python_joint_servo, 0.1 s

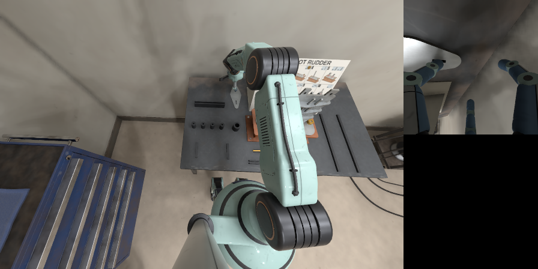R joints -8 60 65 -43 34 53, 705 12 808, 38 -32 -87, 89 -12 44, 114, tips 0 -65 147, 56 32 147, -57 32 146. Torso joints 276. Base. Camera 29 213 1501, 37 2 -93, 5 -100 0
arm.servo_j([-0.143, 1.041, 1.134, -0.759, 0.599, 0.924])
arm.gripper.move(0.114)
arm.move_thumb(0.000, -0.065, 0.147)
arm.move_index(0.056, 0.032, 0.147)
arm.move_middle(-0.057, 0.032, 0.146)
torso.move(0.276)
base.move(0.000, 0.000, 0.000)

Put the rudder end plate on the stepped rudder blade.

arm.servo_j([-0.149, 1.048, 1.125, -0.762, 0.603, 0.932])
arm.gripper.move(0.115)
arm.move_thumb(0.000, -0.066, 0.146)
arm.move_middle(-0.057, 0.033, 0.146)
